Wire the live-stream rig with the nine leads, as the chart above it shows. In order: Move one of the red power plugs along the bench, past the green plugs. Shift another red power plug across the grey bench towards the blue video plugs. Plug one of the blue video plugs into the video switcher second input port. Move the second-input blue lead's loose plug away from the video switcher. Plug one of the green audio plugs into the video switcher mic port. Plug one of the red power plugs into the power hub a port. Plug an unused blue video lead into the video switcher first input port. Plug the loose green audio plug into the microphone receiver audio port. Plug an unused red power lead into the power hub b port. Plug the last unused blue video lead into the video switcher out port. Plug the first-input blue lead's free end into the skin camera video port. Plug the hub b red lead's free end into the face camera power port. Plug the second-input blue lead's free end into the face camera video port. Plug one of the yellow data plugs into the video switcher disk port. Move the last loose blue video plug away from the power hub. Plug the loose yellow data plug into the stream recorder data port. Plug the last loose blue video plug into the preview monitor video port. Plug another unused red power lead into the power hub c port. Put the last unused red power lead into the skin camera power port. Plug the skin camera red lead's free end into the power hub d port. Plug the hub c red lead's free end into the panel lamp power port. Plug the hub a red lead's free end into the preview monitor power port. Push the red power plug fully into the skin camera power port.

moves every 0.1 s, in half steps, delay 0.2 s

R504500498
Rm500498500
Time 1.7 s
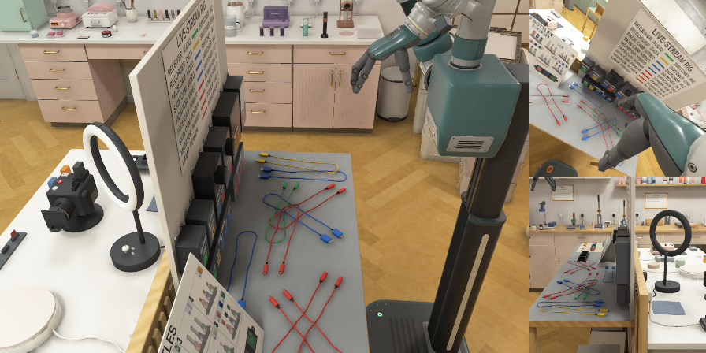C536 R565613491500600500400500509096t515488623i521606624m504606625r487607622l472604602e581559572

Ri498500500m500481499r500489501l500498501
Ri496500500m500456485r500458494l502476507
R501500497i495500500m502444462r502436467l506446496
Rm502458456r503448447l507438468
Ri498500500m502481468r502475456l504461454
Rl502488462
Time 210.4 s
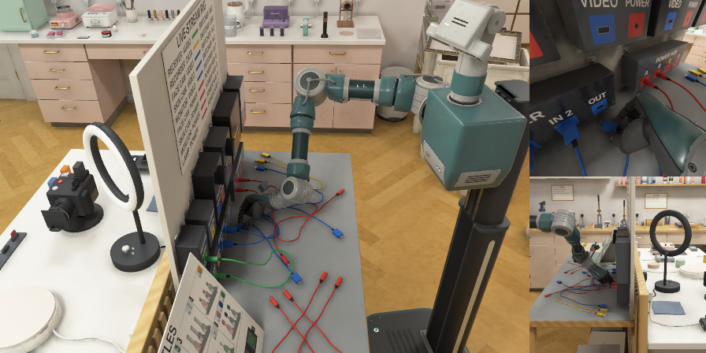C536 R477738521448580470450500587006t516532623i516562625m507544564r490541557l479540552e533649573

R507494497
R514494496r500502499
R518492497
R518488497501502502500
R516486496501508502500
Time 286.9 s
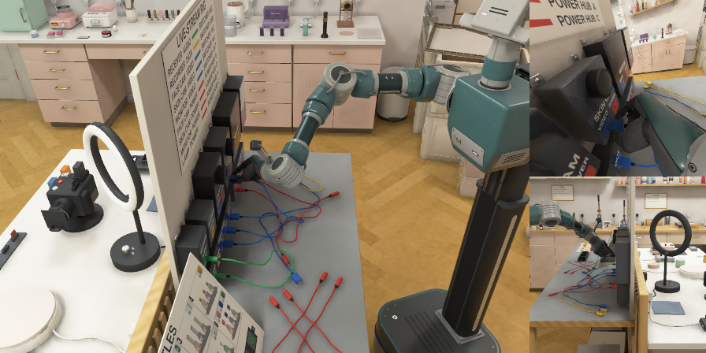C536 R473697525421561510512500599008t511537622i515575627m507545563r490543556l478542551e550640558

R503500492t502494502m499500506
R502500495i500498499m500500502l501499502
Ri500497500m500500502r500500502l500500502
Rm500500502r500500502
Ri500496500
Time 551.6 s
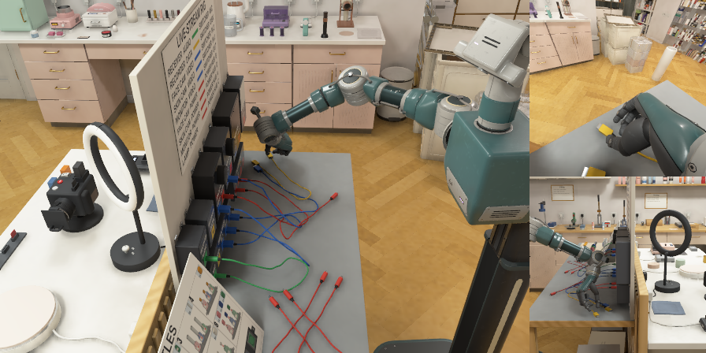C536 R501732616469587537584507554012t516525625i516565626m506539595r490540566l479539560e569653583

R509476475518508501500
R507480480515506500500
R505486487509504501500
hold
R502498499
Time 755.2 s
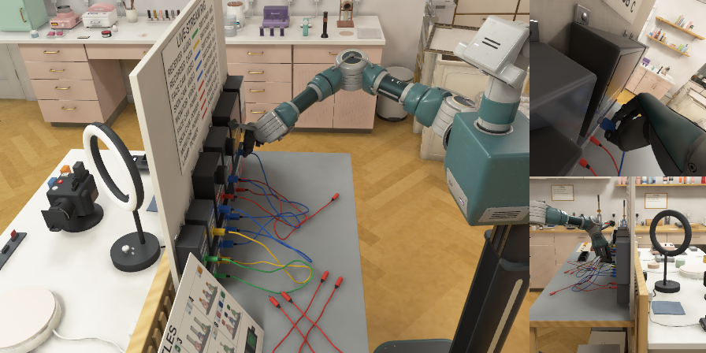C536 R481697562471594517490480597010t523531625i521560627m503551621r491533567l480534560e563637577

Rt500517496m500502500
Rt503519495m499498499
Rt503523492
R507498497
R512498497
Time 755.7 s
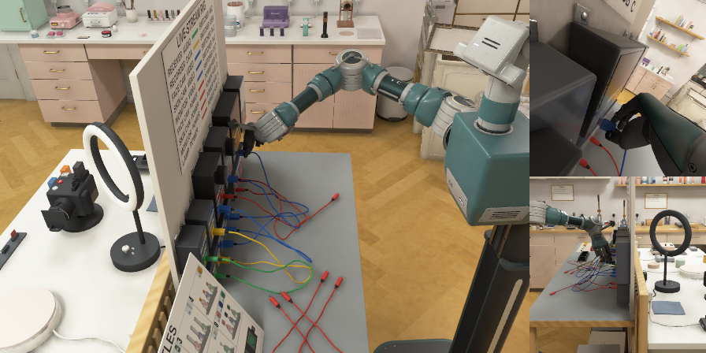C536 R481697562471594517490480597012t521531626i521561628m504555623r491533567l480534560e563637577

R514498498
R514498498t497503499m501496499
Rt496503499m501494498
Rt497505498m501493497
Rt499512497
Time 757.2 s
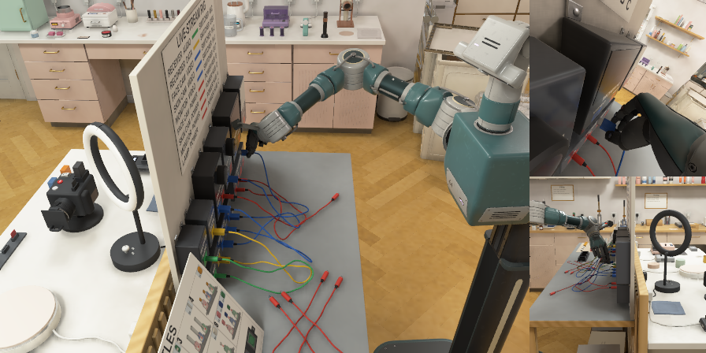C536 R483697562471594517490480597012t520530626i521560628m503554623r491533567l480534560e564637578

hold
hold
hold
R502498499496508502500
R501498502493518503500e489498489
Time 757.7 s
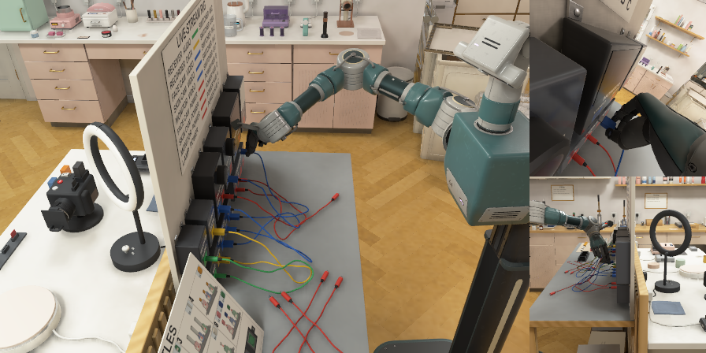C536 R483697562471594517490480597009t523534625i521564628m504554622r491533567l480534560e564637578

R499500503493522503500
R499500503493520503500
R500500500494512502500
hold
R504498498
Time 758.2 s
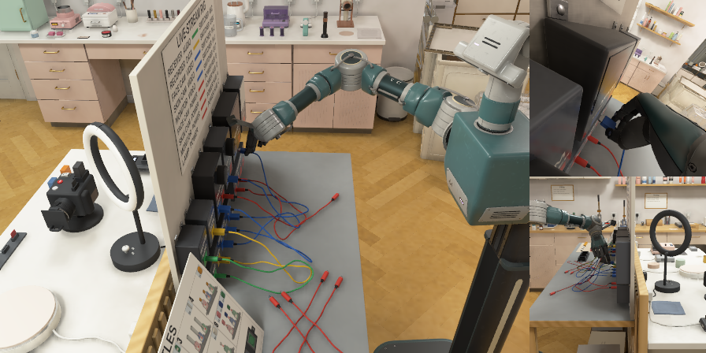C536 R482697563472595515504485599009t523535625i521564628m504554622r491533567l480534560e562637576

hold
hold
R506500498t498502500m500498499
Rt497503500
R506500498t496504499m500497499
Rt496511497m500499500
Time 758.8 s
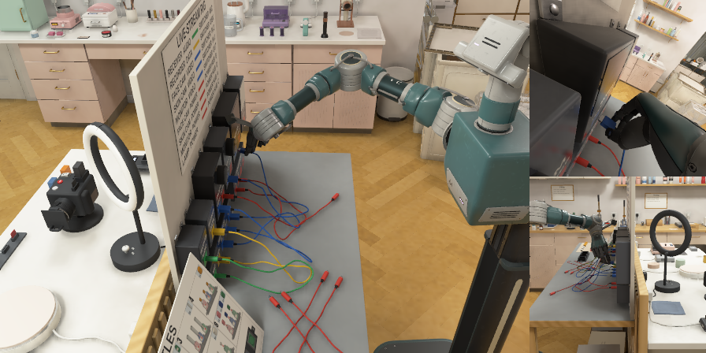C536 R483697563472595515506486599009t523534625i521564628m504553622r491533567l480534560e562637576

Rt499516495
Rt503522493i499489497m500501500
hold
Rt492510498
Rt486512496
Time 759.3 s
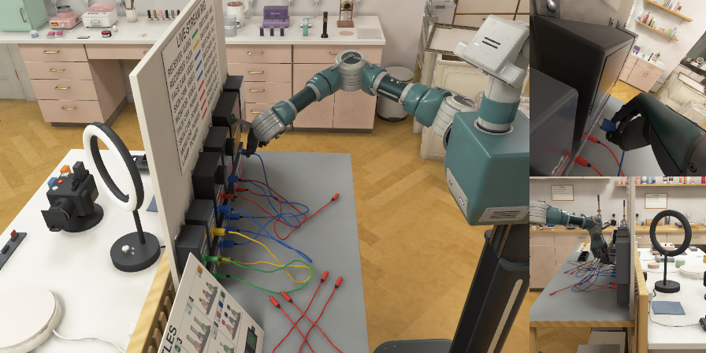C536 R483698563472595515506486599010t520531626i521561628m503553622r491533567l480534560e562637576

Rt483516494m500498499
Rt489522491m500496498
Rt502522492
Rt518519494
Rt517502501m501497500
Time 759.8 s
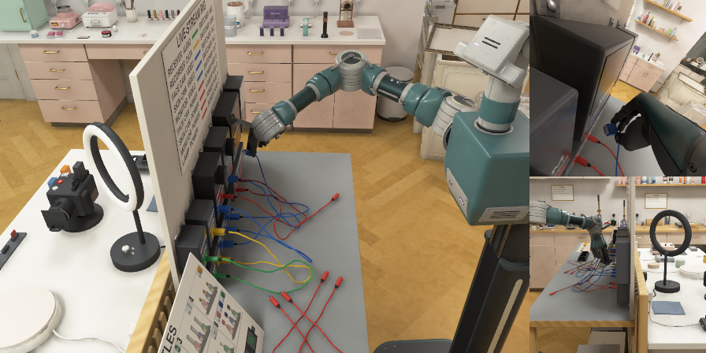C536 R483698563472595515506486599003t499538622i521558628m503553622r491533567l480534560e562637576

Rt513495503m501497500
Rt505492503m501497500
Rt504493503m501498500
Ri500499500
hold
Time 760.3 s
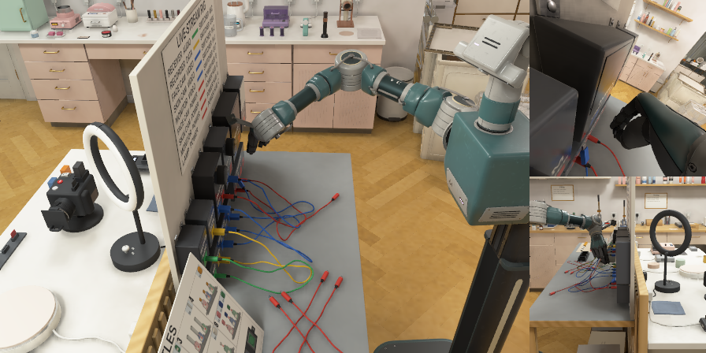C536 R483698563472595515506486599000t511542622i520549625m503553623r491533567l480534560e562637576

hold
Rt501500500
hold
hold
hold
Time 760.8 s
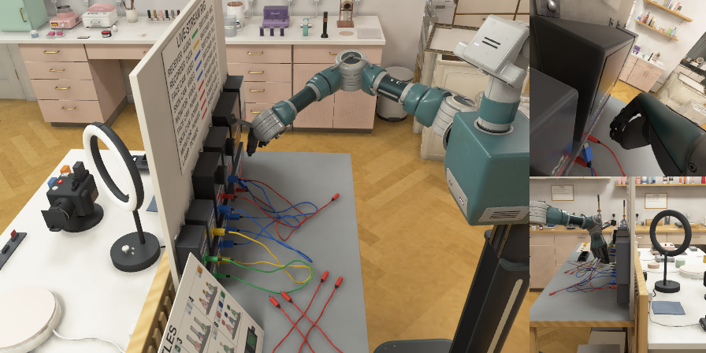C536 R483698563472595515506486599000t514537625i520549625m504552623r491533567l480534560e562637576

hold
hold
hold
hold
R506500498501500502500t501502500i499500500m500498498r500502500l500502500
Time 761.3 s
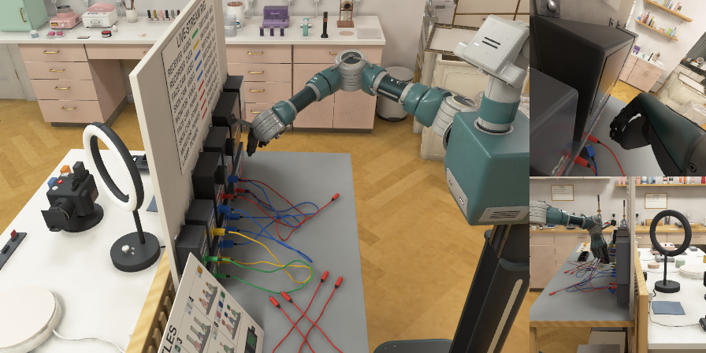C536 R483698563472595515506486599000t514536624i520549625m504552623r491533567l480534560e562637576

R523506493499502507500t501497500i496511501m501487472r499507499l499504498
R543514484495504515500m502491452
R554524473493510520500r500504498
R554532463492516523500i498504500m501504479r500502500l500501501
R540538451493522520500
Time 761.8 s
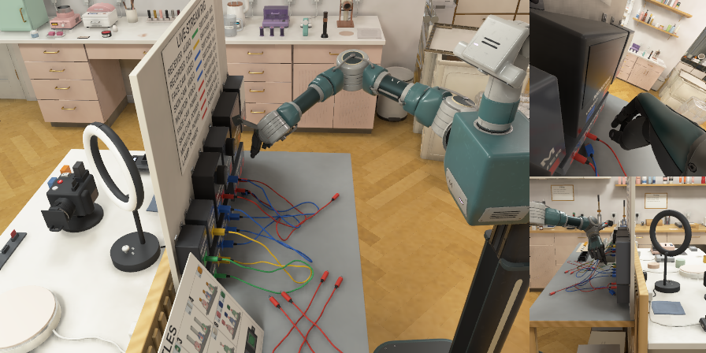C536 R487699561467593514508488599000t515535625i517556626m505540596r490538566l479538558e565638579

R526540444497524519500
R521542441498526516500m500500499
R522542443498526516500e457518455
R520544448500524515500e459510452
R514544455501520513500e465516458
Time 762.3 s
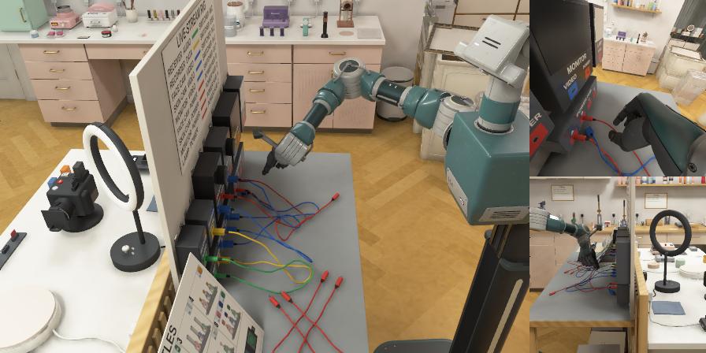C536 R496709549453587517528496596003t515534624i516559626m506544575r490540566l479539559e561645576

R508544468499512507500
R503536481
R502522490
R502506495500500500500
hold
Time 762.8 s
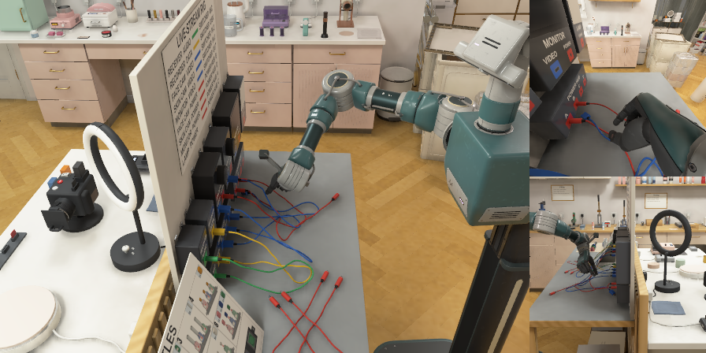C536 R499721540449582524542500591003t515534624i516559626m506544574r490540566l479539559e553650566

hold
R485516506500506500500
R470532512500512500500
R467544514500514500500
R472546510500512500500
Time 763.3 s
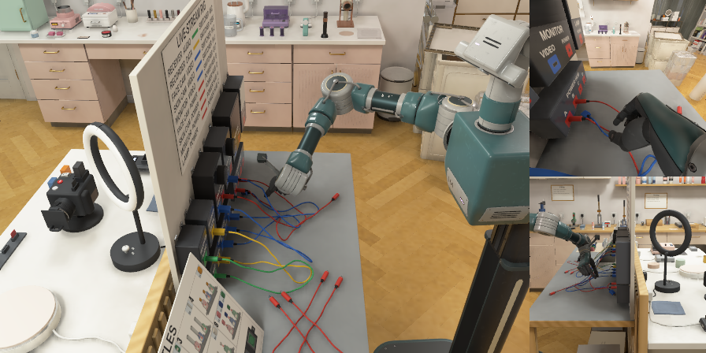C536 R497724541450583525545500589003t515534624i516559626m506544574r490540566l479539559e552651565

R485540506
R498530501500502500500
R504516500
hold
hold
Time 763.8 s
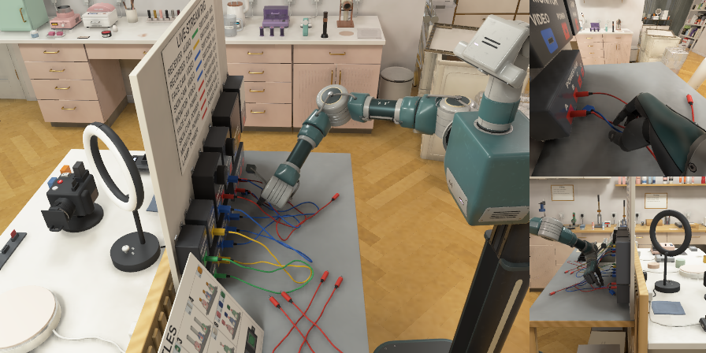C536 R492734543452583529552500586003t515534624i516559626m506544574r490540566l479539559e550658559

R501498497
Rt500503500i501496500
R501500497t500505500i501494500
Rt500505500i501494500
Rt500505500i501494499
Rt500505500i501494499
Rt500505500i501495499
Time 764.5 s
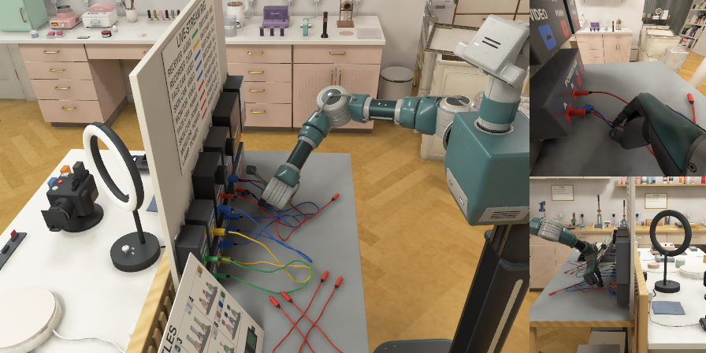C536 R491735543452583529551500586000t515538625i516555626m506543574r490540566l479539559e550658559

Rt500506500
R501496497t499507499i500495498
R504490498t500505499i500498499
R507480506500496500500t501509496i501492497m500500499r500500499l500500499
R512470514500492500500t502513495i502487496m500500497r500500497l501500498
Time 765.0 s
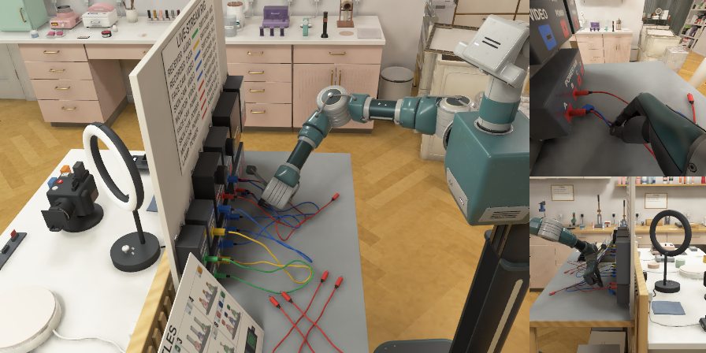C536 R491735543452583529551500586000t515541626i517552626m506543574r490540566l479539559e550658559

R514466518500490500500t502515494i502484494l501500497
R513468516501490502500m500500497r500500497l501501497
R510482509t502512496i502488496m500500497r500500497
R505492502500498500500t502511496i502490496m500500497r500500497l500500498
R501498497t502509497i501492497m500500497r500500497l500500498
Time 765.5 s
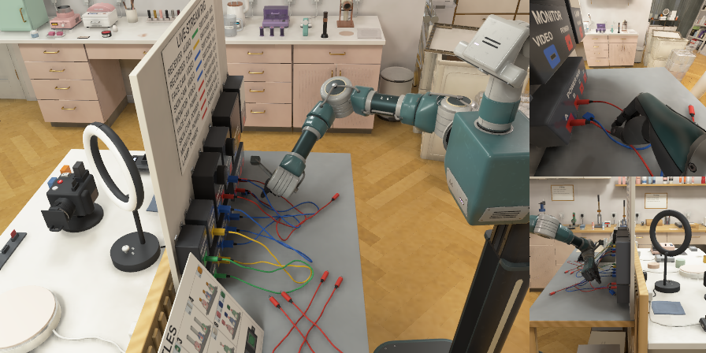C536 R494728546450583525546500589000t514542625i517551625m506543571r490540563l479539556e553653566

Rt502502499i500501500r500501498l500501499
Rm500500502r500501502l500500502
Rt501503499i500503501m500500504r500500504l500500504
Rm500500505r500500504l500499504
Rr500500503
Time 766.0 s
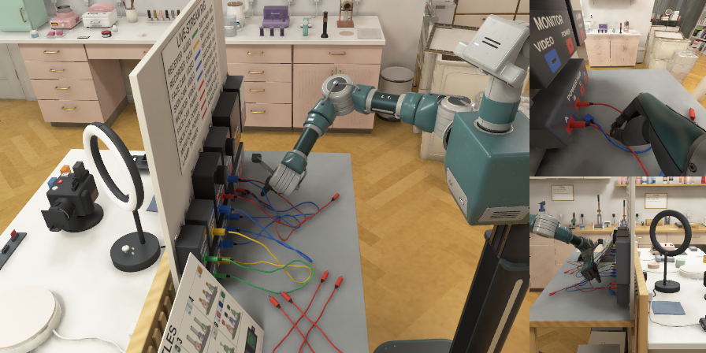C536 R494727547449583525545500589000t514538625i517549625m506543568r490541560l479540554e554653567

Rt501506498i500498499
Rt501507498r499500500
Rt501506498m500500499r500500499l500500499
Rt501503499i500502500m499500500l501500500
Rm500500501r500500501
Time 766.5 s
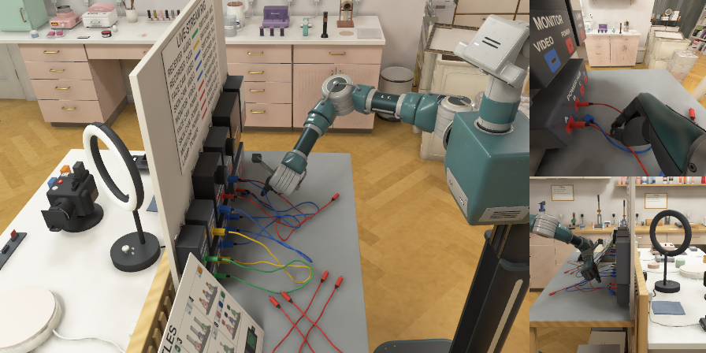C536 R494727547450583525545500589000t514539625i517550625m506543573r490541565l478539558e554653567

Rt501503499l500500501
Rl500500501
hold
Rt501504499
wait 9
R497504493500502500500t501503499
R491510489500506500500t501502499i500504501
R487514484500508500500t501498499i500508501
R488514486500508500500t501494499i499511501m500500501
R494516492i499511500r500500501
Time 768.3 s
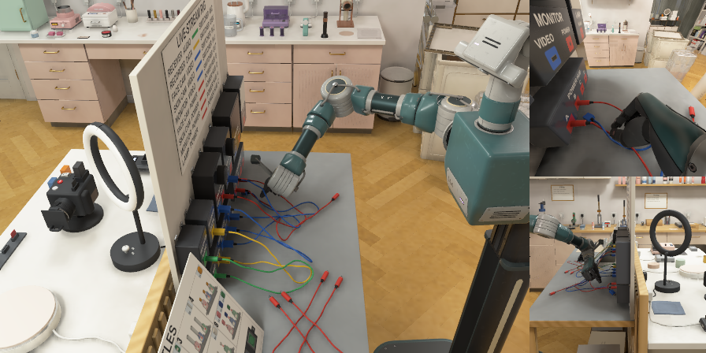C536 R493728546450583525546500589000t514538625i517550625m506543574r490541565l479539559e552654565

R501518497t500496500i499507499
R502518499
R501518497i499500500
R503516497t500501500
R504514498
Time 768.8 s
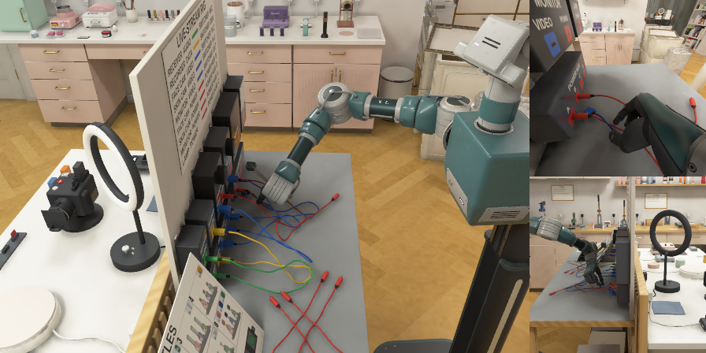C536 R491733544451583528550500587004t515533624i516561625m506543575r490540566l479539559e550657561

R502506499
hold
hold
R501500497t500501500i500497500
R502502499t500504500i500495500
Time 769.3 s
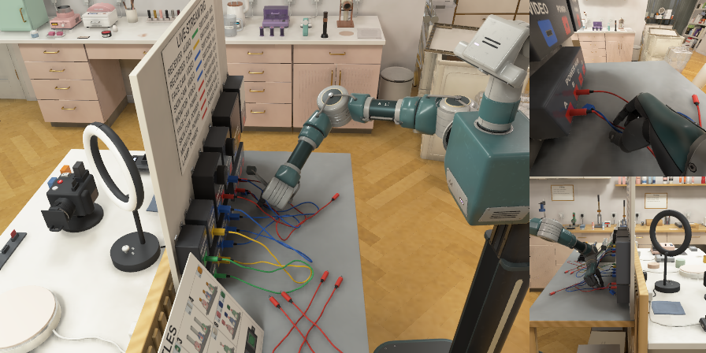C536 R491736544451583528550500587003t515533624i516560625m506543575r490540566l479539559e550659560

R504502498
Ri501494500
Rt500503501i501495500
Rt500504500i501494499
Rt500505500i501493498
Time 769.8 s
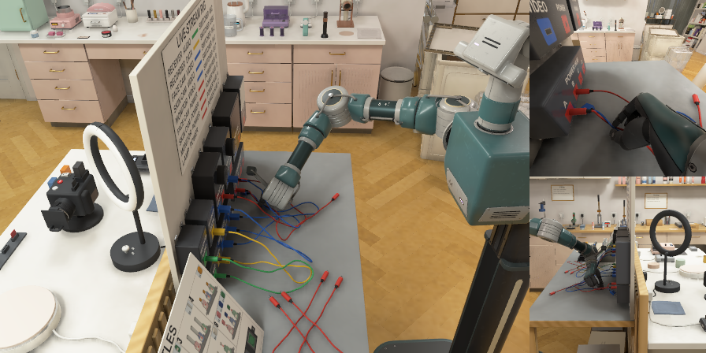C536 R491737544451583527549500587000t515537624i516556626m506543575r490540566l479539559e550659560

Rt500507499
R501496497t500508499i500498499
R502490499t501506498i501494498m500500499r500500499
R507478506501496502500t501510496i502488496m500500497r500500498l500500499
R510470513501492502500t502514494i503482493r500500497l501500497
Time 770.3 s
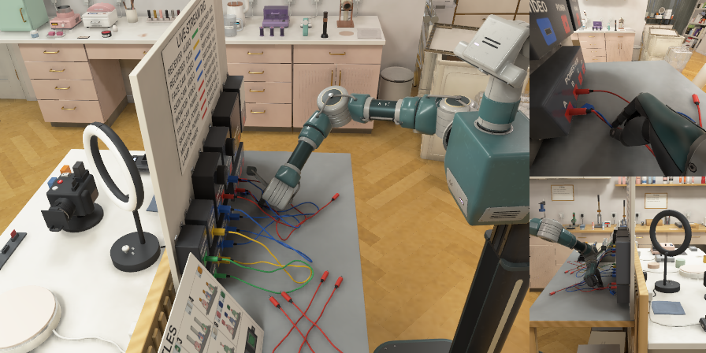C536 R491737544451583527550500587000t514539625i516554626m506543575r490540566l479539559e550659560

R514466518502490499500i503483494m500500497r500500497
R513468516502490499500m500500497r500500497l501501497
R508478510500494500500m500500497r500500497l501500498
Rm500500497r500500497l500500498
Rm500500497r500500497l500500498
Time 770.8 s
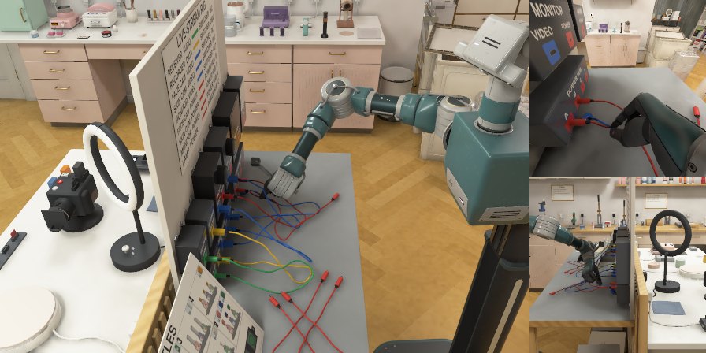C536 R493730547449583525544500590000t515539625i517553626m506544571r490540563l479539557e554654566

Rm500500497l500500498
Rm500500497r500501497l500501498
Rm500500497l500501498
hold
Rm500501498r500501498l500501499
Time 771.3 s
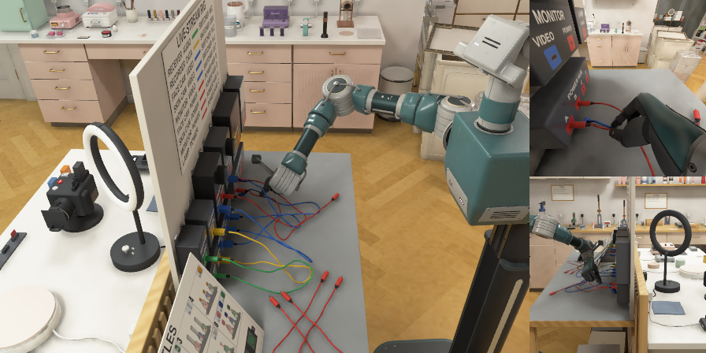C536 R493729548449583524543500590000t516538625i518552626m506544566r490540559l479540553e554653567

Rl500501499
Rm500501499r499501499
Rr499502499
hold
hold
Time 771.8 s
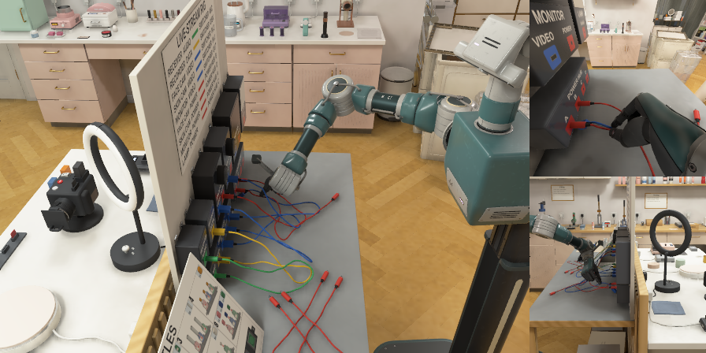C536 R493729548449583524543500590000t516538625i518552626m506545563r490542556l478541551e554653567

hold
hold
hold
hold
R508490510
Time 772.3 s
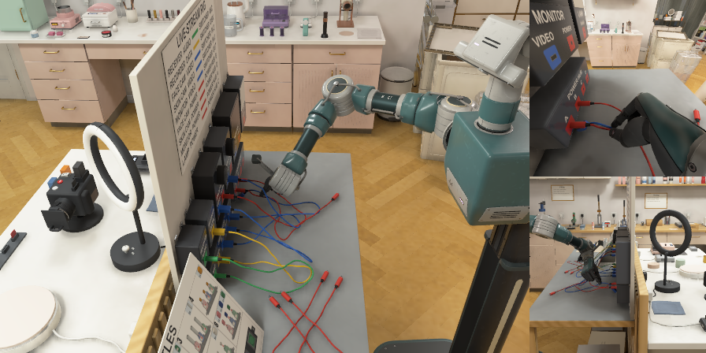C536 R493729548449583524543500590000t516538625i518552626m506545563r490543556l478541551e554653567

R514480522
R514476529
R513478527
R508486514
hold
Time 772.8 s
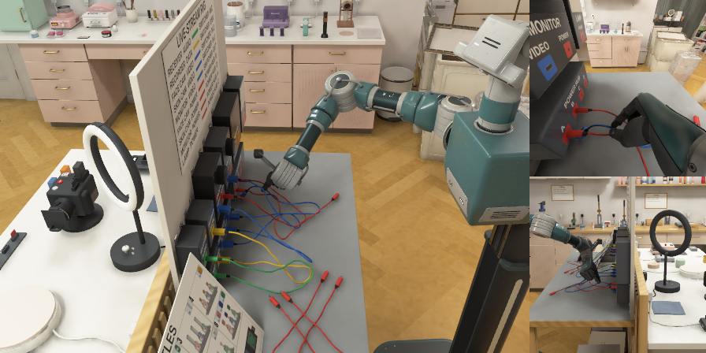C536 R495726552449583524543500590000t516538625i518552626m506545563r490543556l478541551e557651571

hold
R504498498
hold
hold
hold
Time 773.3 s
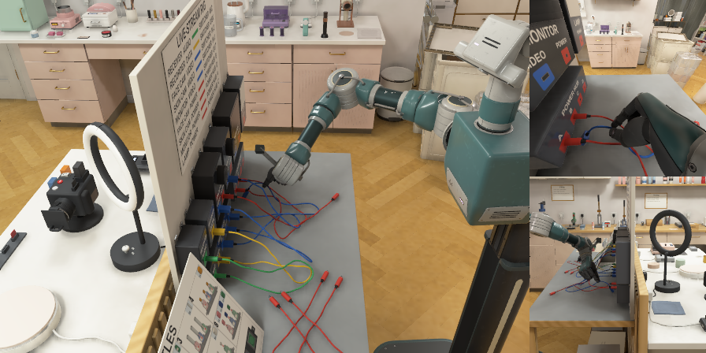C536 R496724554449583524543500590000t516538625i518552626m506545563r490543556l478541551e559650573

hold
R516486498500502500500
R532470500499508498500
R548460506499514498500
R555460512499520498500
R550472521499528498500e518484516
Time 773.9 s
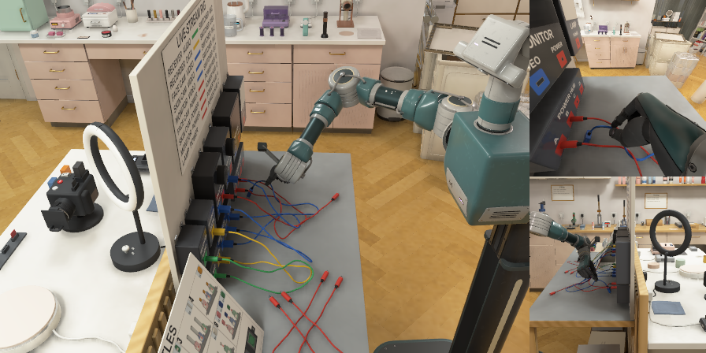C536 R499722555450583525545500589000t516538625i518552626m506545563r490543556l478541551e560649575

R539488527500532500500e507484506
R532498530502534499500e503488503
R528504530500534500500e503496503
R519518529500530500500
R511530526500524500500
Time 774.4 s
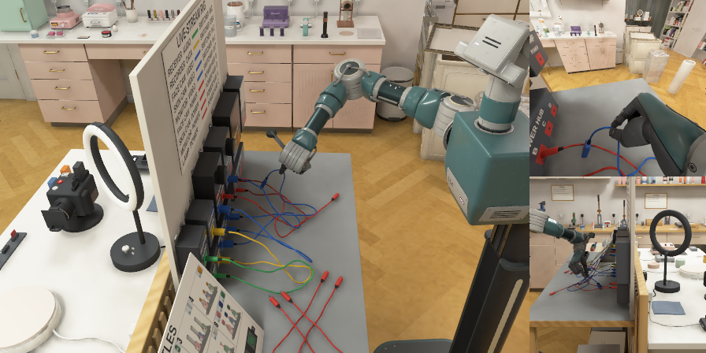C536 R511716561458584536566500575000t516538625i518552626m506545563r490543556l478541551e564645578

R504530520500518500500
R502528510500514500500
R510538494502508499500
R520550476503502501500
R526558468
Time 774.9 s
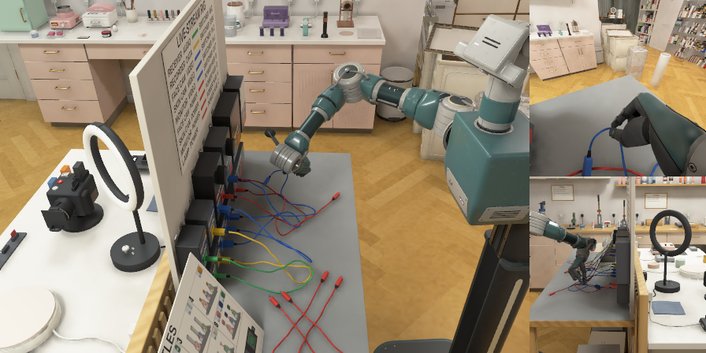C536 R513723568467584544580500560000t516538625i518552626m506545563r490543556l478541551e563649578

R526554468501500502500
R518534480501500502500
hold
hold
hold
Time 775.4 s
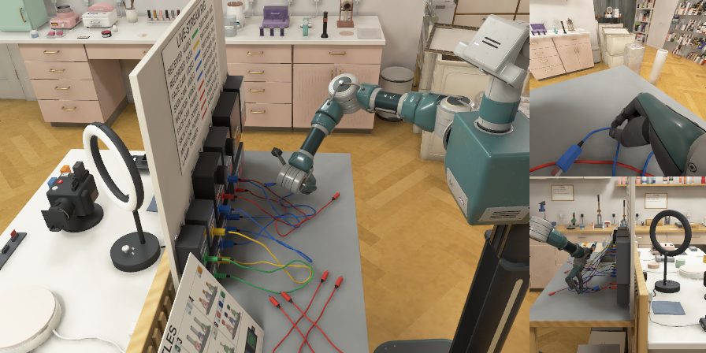C536 R518735562467583545581500559000t516538625i518552626m506545563r490543556l478541551e560656574

hold
hold
hold
R522500521
R543502545
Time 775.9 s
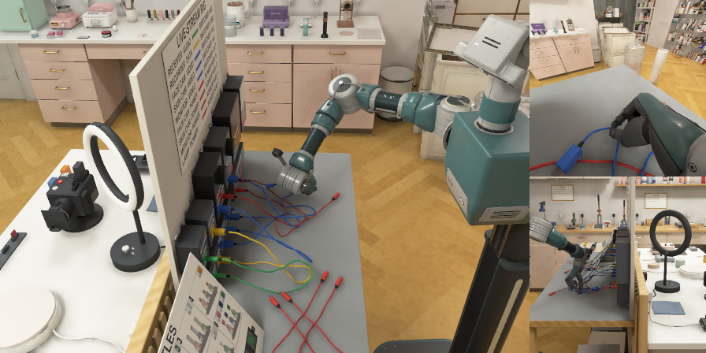C536 R518736562467583545581500559000t516538625i518552626m506545563r490543556l478541551e560656574

R552504558
R547502552
R529500529
R510500509
R502500499502500499500
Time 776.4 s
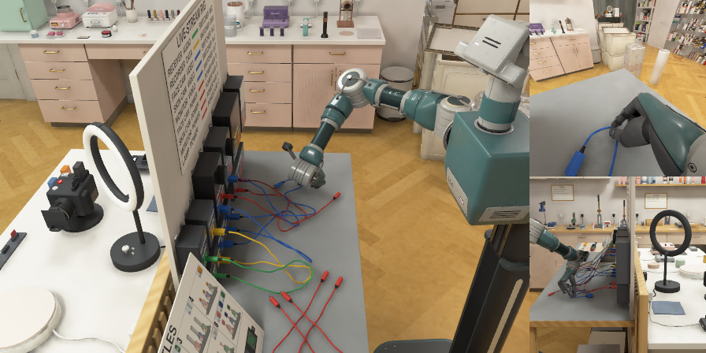C536 R527737573467583545581501559000t516538625i518552626m506545563r490543556l478541551e569655583

hold
hold
hold
hold
hold
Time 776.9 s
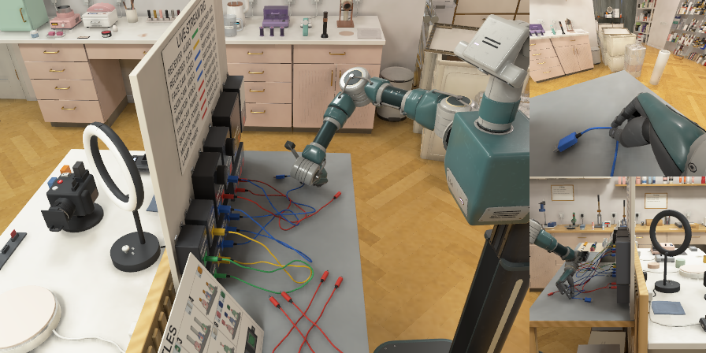C536 R528737574467583546581500559000t516538625i518552626m506545563r490543556l478541551e570655584

R501500497t501514495i501487495m500500501r500500501
R501502497t500505497i499497498m500499504r500500503l500499501
R502504499t500492499i498510499m500499506r500498505l501498505
R504502498t500487500i498516500m500498508r500498506l501498508
Rt500486500i498517499m500500508
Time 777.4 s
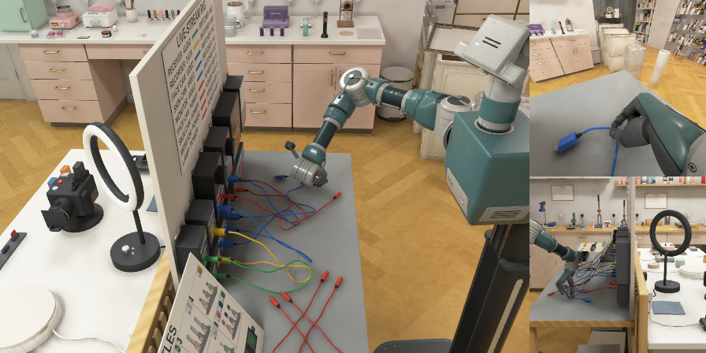C536 R528737574467583546581500559000t515538625i517553626m506545564r490543557l478541551e570655584

R501494497t500492500i499510500
R499474498t500498500i500503500m500500502r500500502l500500502
R497452499500498500500m500500501r500500502
R490446502501488502500i500499500r500500502
R485456506503478501500e514472512
